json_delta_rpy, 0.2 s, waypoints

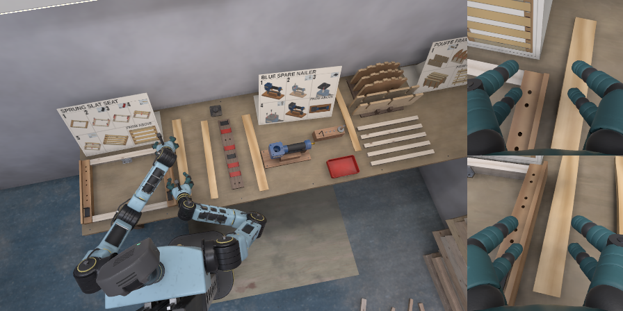R 434 -20 107, 77 20 -60, 25 -97 0, 58, tips 19 -37 131, 19 37 131, -19 37 131, -19 -37 131. L 632 32 107, 62 16 -76, 25 -97 0, 58, tips 19 37 131, 19 -37 131, -19 -37 131, -19 37 131. Base. Camera 90 -230 1400, 32 -5 -95, -15 -99 1

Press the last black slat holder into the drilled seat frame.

{"right": {"position": {"x": -4.9, "y": -4.7, "z": 3.0}, "rotation": {"roll": 0.3, "pitch": -0.3, "yaw": 0.1}, "middle": {"middle_x": 0.0, "middle_y": 0.3, "middle_z": 0.0}, "ring": {"ring_x": 0.0, "ring_y": -0.2, "ring_z": 0.0}}, "left": {"position": {"x": -4.8, "y": -4.5, "z": 4.3}, "rotation": {"roll": 0.3, "pitch": -0.3, "yaw": 0.0}, "index": {"index_x": 0.0, "index_y": 0.2, "index_z": 0.1}, "middle": {"middle_x": 0.0, "middle_y": 0.1, "middle_z": 0.1}, "ring": {"ring_x": 0.0, "ring_y": -0.5, "ring_z": 0.1}}, "base": {"forward": 33.2, "left": -37.9, "turn_left": -2.2}}
